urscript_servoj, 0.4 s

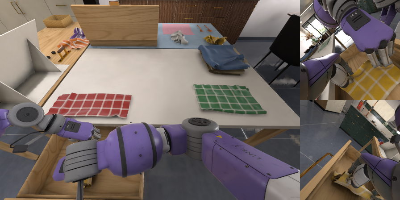R joints 80 -5 -93 106 37 -70 18, 242 238 777, 7 -4 -100, 0 100 -4, 2, tips 15 40 123, 21 56 125, 4 56 125, -12 53 122. L joints 118 80 -121 117 114 -39 -77, 354 240 779, 6 -2 -100, 0 100 -2, 0, tips 16 -42 122, 21 -58 125, 4 -57 124, -13 -54 122. Torso joints 377. Base. Head 0 50. Camera 180 0 1252, 64 0 -77, 0 -100 0
servoj([1.3904, -0.0859, -1.6179, 1.8520, 0.6396, -1.2165, 0.3088]) # right
rq_move(251) # right
set_thumb([0.015, 0.040, 0.123]) # right
set_index([0.021, 0.056, 0.125]) # right
set_middle([0.004, 0.056, 0.125]) # right
set_ring([-0.012, 0.053, 0.122]) # right
servoj([2.0519, 1.3898, -2.1078, 2.0503, 1.9981, -0.6820, -1.3437]) # left
rq_move(255) # left
set_thumb([0.016, -0.042, 0.122]) # left
set_index([0.021, -0.058, 0.125]) # left
set_middle([0.004, -0.057, 0.124]) # left
set_ring([-0.013, -0.054, 0.122]) # left
set_torso([0.377])
set_base([0.000, 0.000, 0.0000])
set_head([-0.0015, 0.8719])

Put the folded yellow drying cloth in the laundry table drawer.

servoj([1.3761, -0.0001, -1.6500, 1.9099, 0.6269, -1.2299, 0.3031]) # right
rq_move(255) # right
set_thumb([0.016, 0.051, 0.119]) # right
set_index([0.020, 0.049, 0.122]) # right
set_middle([0.004, 0.054, 0.124]) # right
set_ring([-0.012, 0.051, 0.122]) # right
servoj([1.9755, 1.2885, -2.1186, 2.0547, 1.9536, -0.5430, -1.2854]) # left
rq_move(254) # left
set_thumb([0.016, -0.050, 0.120]) # left
set_index([0.021, -0.052, 0.123]) # left
set_middle([0.004, -0.055, 0.123]) # left
set_head([0.0004, 0.8694])
